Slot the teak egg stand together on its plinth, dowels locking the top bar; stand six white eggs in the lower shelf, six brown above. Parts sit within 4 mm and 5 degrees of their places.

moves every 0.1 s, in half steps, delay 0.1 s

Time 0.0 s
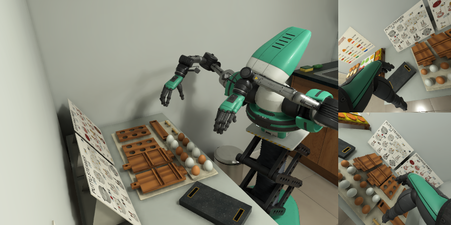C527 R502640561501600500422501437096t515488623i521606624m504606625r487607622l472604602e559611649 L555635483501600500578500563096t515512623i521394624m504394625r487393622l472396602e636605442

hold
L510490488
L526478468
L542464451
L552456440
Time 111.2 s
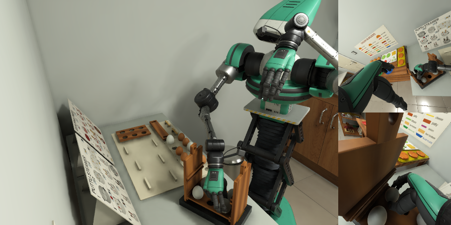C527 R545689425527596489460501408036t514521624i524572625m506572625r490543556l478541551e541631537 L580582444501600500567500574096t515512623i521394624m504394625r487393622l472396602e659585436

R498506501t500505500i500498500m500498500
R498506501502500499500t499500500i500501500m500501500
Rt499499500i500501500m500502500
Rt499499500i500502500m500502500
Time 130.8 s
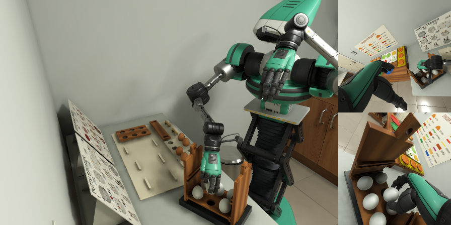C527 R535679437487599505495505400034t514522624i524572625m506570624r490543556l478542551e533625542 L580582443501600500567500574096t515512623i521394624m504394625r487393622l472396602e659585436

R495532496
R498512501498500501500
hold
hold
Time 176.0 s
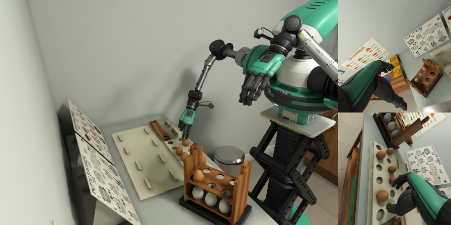C527 R517688552475597506477500403050t515514624i524579625m506579625r490540566l479540559e571588627 L566582435501600500585500553096t515512623i521394624m504394625r487393622l472396602e640585406

hold
R500498500
hold
hold
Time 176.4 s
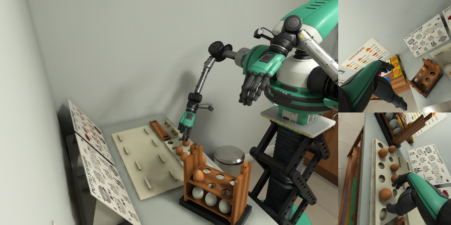C527 R517691553475597507477500403050t515514624i524579625m506579625r490540566l479540559e570591627 L566582435501600500585500553096t515512623i521394624m504394625r487393622l472396602e640585406

hold
hold
hold
R499498498
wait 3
R500520500t500506500i500495500m500496500
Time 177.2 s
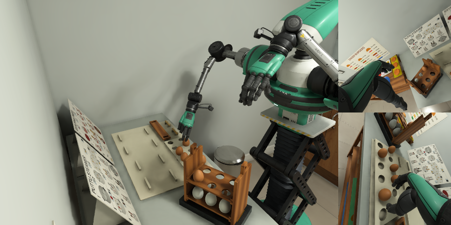C527 R516690552475597507477500403050t515514624i524579625m506579625r490540566l479540559e570591627 L566582435501600500585500553096t515512623i521394624m504394625r487393622l472396602e640585406

R500538500498500501500
R502544499i500495500m500495500
R500538500t500504500i500495500m500496500
R500522500t500504500i500495500m500496500
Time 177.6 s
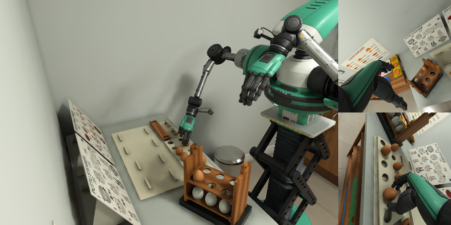C527 R517698552475597506477500403039t515520624i524573625m506574625r490540566l479540559e568596625 L566582435501600500585500553096t515512623i521394624m504394625r487393622l472396602e640585406

Rt500504500i499500500m500496500
Rt500499500i500501500m500496500
Rm500496500
Rt501506499i500495499m500498499r500500499
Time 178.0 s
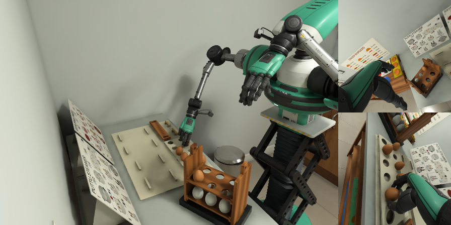C527 R517699552474596506477500403037t515521625i524574626m506570625r490540566l479540559e568596625 L566582435500600500585500553096t515512623i521394624m504394625r487393622l472396602e640585406

Rt501512498i499493499m500496499r500500497l500500497
Rt501515497i499492499m500495498l501500497
Rt501512498i499493499r500500497
Rr500500497l501501498
Ri499492499r500500497l500500498
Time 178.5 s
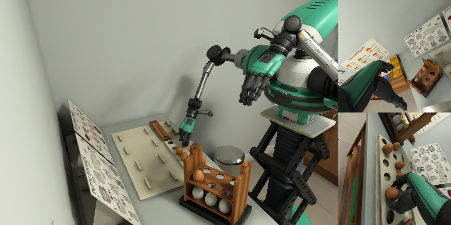C527 R517699552474597506477500403033t515523624i524573626m506570625r490540563l479540557e568596625 L566582435501600500585500553096t515512623i521394624m504394625r487393622l472396602e640585406

Rm500494498r500500497l500500498
Rr500500497l500500498
R500496500
R502474499t501512497i499492498r500501498l500501498
R504448494
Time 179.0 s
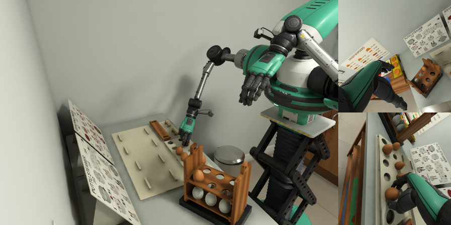C527 R517699552475597506477500403033t515523624i524572626m506570625r490540559l479540553e568596625 L566582435501600500585500553096t515512623i521394624m504394625r487393622l472396602e640585406

R509430473502496499500
R517430451502494499500t501514497m500495499r499501499l500501499
R524436429501494497500
R528446414501494497500t501515497r500501499
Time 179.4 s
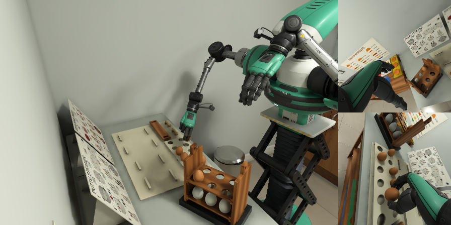C527 R518687547475597506479501402033t515523624i524572625m506570625r490541557l478541552e570591627 L566582435501600500585500553096t515512623i521394624m504394625r487393622l472396602e640585406

R529454407504492498500i499492498m500494498r500501499l500500499
R530458406504492498500t501516496
R532458405501492497500i499491498r500501499
R532460405501492497500e457552455
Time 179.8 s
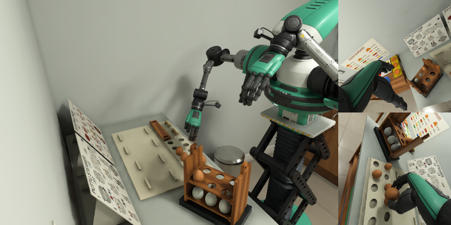C527 R524677528476597507484503401033t515523624i524572625m506570625r490542556l478542551e565598623 L566582435501600500585500553096t515512623i521394624m504394625r487393622l472396602e640585406

R531462403502492499500
R530464401502492499500
R531466403503492496500
R528464402501492497500
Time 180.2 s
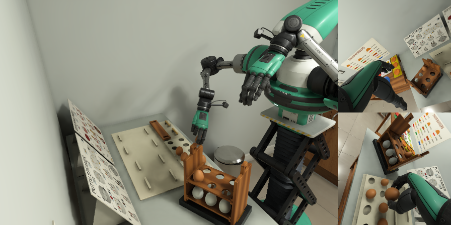C527 R531669508477597507490504401033t515523624i524572625m506570625r490543556l478542551e556610612 L566582435501600499585500553096t515512623i521394624m504394625r487393622l472396602e640585406

R528464400502492499500
R525466400502492499500
R520468400502492499500t502517496m500493498
R512472397502492499500
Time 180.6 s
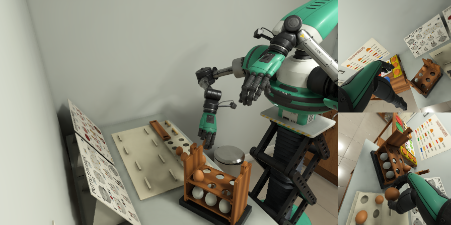C527 R537662487478597507496506400033t515523624i524572625m506570625r490543556l478542551e547619592 L566582435501600499585500553096t515512623i521394624m504394625r487393622l472396602e640585406

R500478394501492497500e477504390
R486486399501494497500
R473502413502494499500
R467520431500494500500
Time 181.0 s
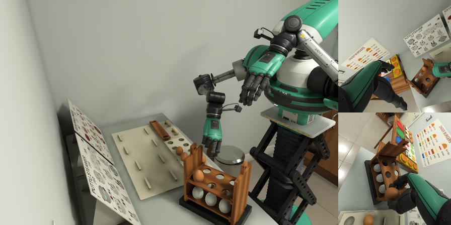C527 R538657465480598508501508400033t515523624i524572625m506570625r490543556l478542551e542621569 L566582435501600499585500553096t515512623i521394624m504394625r487393622l472396602e640585406

R473536460500496500500
R484540486
R493530499498498501500
hold
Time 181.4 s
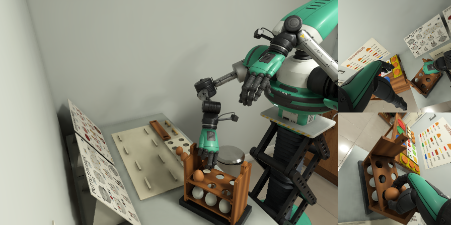C527 R533664455480598509504510401033t515523624i524572625m506570625r490543556l478542551e543623559 L566582435501600500585500553096t515512623i521394624m504394625r487393622l472396602e640585406

hold
hold
R499504498
R497510499
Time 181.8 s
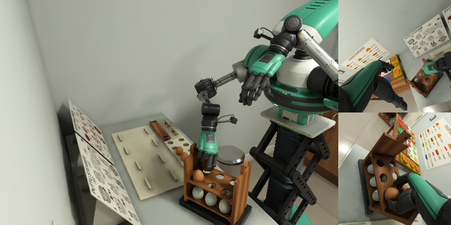C527 R532665456480598508505509401033t515523624i524572625m506570625r490543556l478542551e543623559 L566582435501600500585500553096t515512623i521394624m504394625r487393622l472396602e640585406

R498512501
R500508500
R500504500500492500500
R502504499500488500500
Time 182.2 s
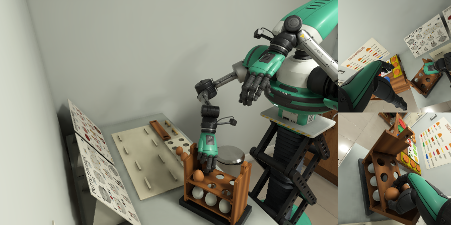C527 R532667455480598508505509401033t515523624i524572625m506570625r490543556l478542551e544624559 L566582435501600500585500553096t515512623i521394624m504394625r487393622l472396602e640585406

R500504500500506500500
R500504500499522498500
R500502500499512498500
R500500500500496500500
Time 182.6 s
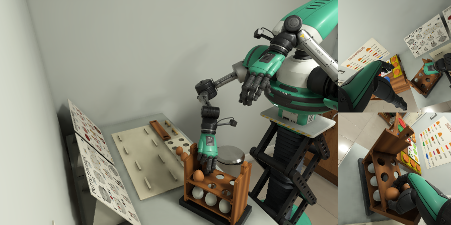C527 R532668455480598508502509400033t515523624i524572625m506570625r490543556l478542551e544625559 L566582435501600500585500553096t515512623i521394624m504394625r487393622l472396602e640585406

R500502500501492502500
Rt502513497i499493499m500495499
Rt500504500i500498500m500498500
Rt499500500i500501500m500501500
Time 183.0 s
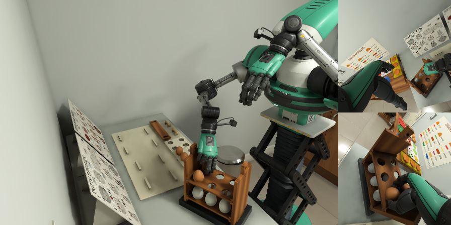C527 R532668455480598508504509400033t515523624i524572625m506570625r490543556l478542551e544625559 L566582435501600500585500553096t515512623i521394624m504394625r487393622l472396602e640585406

Rt500499500i500501500m500501500
Rt500499500i500502500m500502500
Rt500498500i500503500m500503500
Rt500495500i500505500m500505500r500499501l500499501
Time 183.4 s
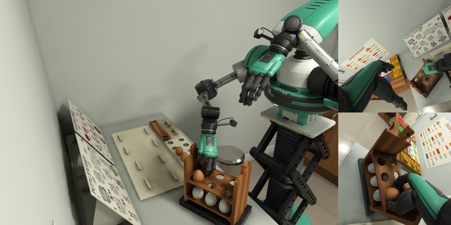C527 R532668455480598508504509401037t514521625i524574625m506571625r490543556l478542551e544625559 L566582435501600500585500553096t515512623i521394624m504394625r487393622l472396602e640585406

Ri500503500m500505500r500499502
Rt501497500i500501500r500498506l500499504
Rr500499504
R500498500r500499503l501499506
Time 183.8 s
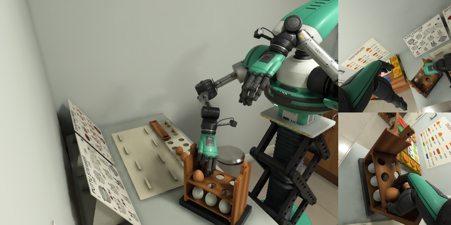C527 R532669455480598508504509401046t515516625i524578625m506577625r490541560l478540553e544625559 L566582435501600500585500553096t515512623i521394624m504394625r487393622l472396602e640585406

Rr500500502
Rl501499504
Rr500500502
Rr500500502
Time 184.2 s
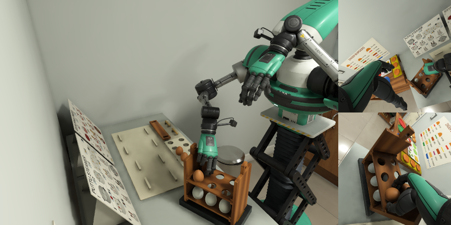C527 R532668455480598508504509401047t515516625i524577625m506577625r490540563l479539559e544625559 L566582435501600500585500553096t515512623i521394624m504394625r487393622l472396602e640585406

Rr500500502
Rr500500502
R501500502
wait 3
R503474501
R506448504499502498500
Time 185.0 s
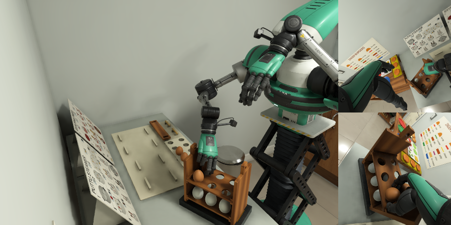C527 R532668455480598508504509401047t515516625i524577625m506577625r490540565l479539559e544625559 L566582435501600500585500553096t515512623i521394624m504394625r487393622l472396602e640585406

R513436516498508496500
R520444535496512493500t500498500i500502500m500503500e491480531
R525462561495516491500
R521480586495518491500
